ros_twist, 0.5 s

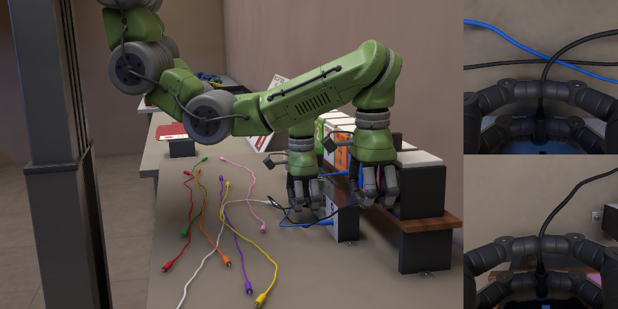R 493 -389 120, 0 0 -100, 4 100 0, 0, tips 18 -6 130, 18 6 130, -18 10 129, -18 -10 129. L 439 -125 23, 0 0 -100, 2 100 0, 0, tips 19 6 130, 18 -6 130, -18 -11 129, -18 10 129. Base. Camera 137 -1213 447, 12 96 -24, 99 -14 -5

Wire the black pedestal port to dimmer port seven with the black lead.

right_twist: {linear: {x: 0.000, y: 0.001, z: 0.009}, angular: {x: 0.00, y: 0.00, z: 0.00}}
right_gripper: {position: 0.027}
right_thumb: {thumb_x: 0.000, thumb_y: -0.052, thumb_z: 0.021}
right_index: {index_x: 0.000, index_y: 0.068, index_z: 0.033}
right_middle: {middle_x: 0.000, middle_y: 0.061, middle_z: 0.030}
right_ring: {ring_x: 0.000, ring_y: -0.063, ring_z: 0.030}
left_twist: {linear: {x: 0.001, y: -0.001, z: 0.011}, angular: {x: 0.00, y: 0.00, z: 0.00}}
left_gripper: {position: 0.027}
left_thumb: {thumb_x: 0.000, thumb_y: 0.053, thumb_z: 0.021}
left_index: {index_x: 0.000, index_y: -0.073, index_z: 0.034}
left_middle: {middle_x: 0.000, middle_y: -0.061, middle_z: 0.031}
left_ring: {ring_x: 0.000, ring_y: 0.062, ring_z: 0.031}
cmd_vel: {linear: {x: -0.001, y: 0.000}, angular: {z: -0.001}}
